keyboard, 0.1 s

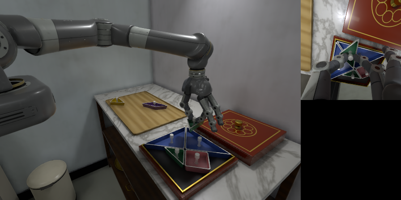R 175 320 569, 2 100 -2, 70 -3 -71, 10, tips 0 -19 175, 30 96 176, 0 15 178, -30 97 176. Camera 1241, -2 38 92, 100 5 0

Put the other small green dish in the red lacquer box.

> d7 s23 e1 x10 ring 0 -2 0
